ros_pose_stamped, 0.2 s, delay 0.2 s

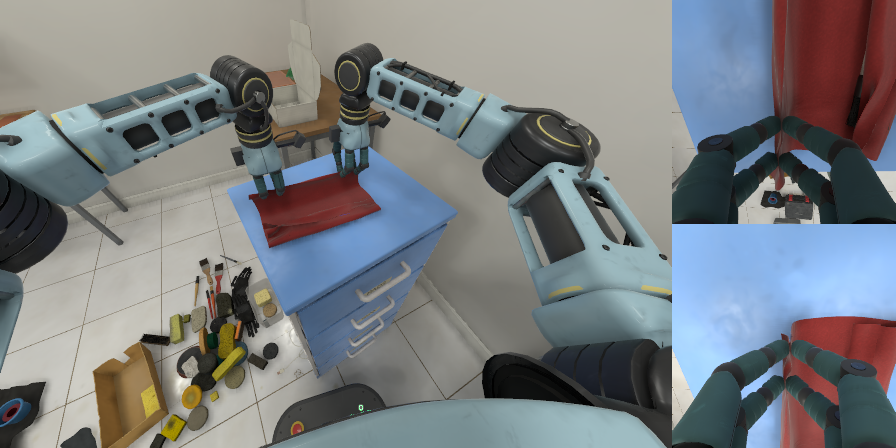R 590 -176 1008, 10 2 -99, -98 -17 -11, 0, tips 19 -2 132, 19 13 131, -19 9 132, -19 -6 132. L 550 22 1009, 10 2 -99, -98 -18 -11, 0, tips 19 6 132, 19 -9 132, -19 -12 131, -19 3 131. Base. Head -15 49. Camera 130 -21 1347, 63 -17 -75, -26 -97 0
right_pose: {position: {x: 0.5898, y: -0.1757, z: 1.0081}, orientation: {x: -0.766, y: 0.641, z: -0.034, w: 0.041}}
right_gripper: {position: 0.0000}
right_thumb: {thumb_x: 0.0187, thumb_y: -0.0023, thumb_z: 0.1317}
right_index: {index_x: 0.0186, index_y: 0.0134, index_z: 0.1315}
right_middle: {middle_x: -0.0186, middle_y: 0.0086, middle_z: 0.1322}
right_ring: {ring_x: -0.0186, ring_y: -0.0064, ring_z: 0.1325}
left_pose: {position: {x: 0.5495, y: 0.0218, z: 1.0095}, orientation: {x: -0.767, y: 0.640, z: -0.034, w: 0.041}}
left_gripper: {position: 0.0000}
left_thumb: {thumb_x: 0.0186, thumb_y: 0.0057, thumb_z: 0.1317}
left_index: {index_x: 0.0186, index_y: -0.0094, index_z: 0.1315}
left_middle: {middle_x: -0.0186, middle_y: -0.0121, middle_z: 0.1310}
left_ring: {ring_x: -0.0186, ring_y: 0.0027, ring_z: 0.1309}
base: {forward: 0.0000, left: 0.0000, turn_left: 0.000}
head: {pan: -0.261, tilt: 0.850}

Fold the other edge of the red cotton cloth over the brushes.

right_pose: {position: {x: 0.5834, y: -0.1771, z: 1.0112}, orientation: {x: -0.765, y: 0.641, z: -0.038, w: 0.048}}
right_thumb: {thumb_x: 0.0187, thumb_y: 0.0207, thumb_z: 0.1167}
right_index: {index_x: 0.0186, index_y: -0.0212, index_z: 0.1106}
right_middle: {middle_x: -0.0186, middle_y: -0.0261, middle_z: 0.1084}
right_ring: {ring_x: -0.0186, ring_y: 0.0294, ring_z: 0.1077}
left_pose: {position: {x: 0.5431, y: 0.0203, z: 1.0117}, orientation: {x: -0.766, y: 0.640, z: -0.038, w: 0.048}}
left_gripper: {position: 0.0004}
left_thumb: {thumb_x: 0.0185, thumb_y: -0.0187, thumb_z: 0.1169}
left_index: {index_x: 0.0186, index_y: 0.0245, index_z: 0.1096}
left_middle: {middle_x: -0.0186, middle_y: 0.0204, middle_z: 0.1103}
left_ring: {ring_x: -0.0186, ring_y: -0.0269, ring_z: 0.1083}
base: {forward: 0.0000, left: 0.0002, turn_left: 0.000}
